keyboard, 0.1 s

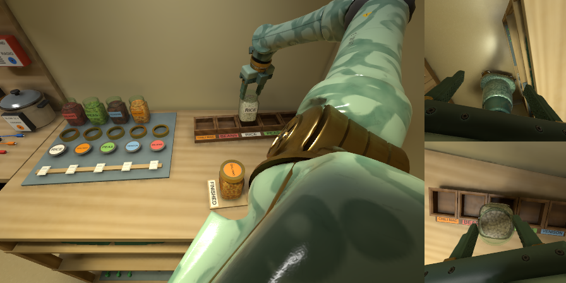R 151 386 660, -8 98 18, 91 0 41, 65. L -527 393 57, 2 100 -2, 51 0 86, 110. Base. Head -59 45. Camera 580, 0 70 71, 100 0 0

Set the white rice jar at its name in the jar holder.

R> x11 B -6 -3 0.0
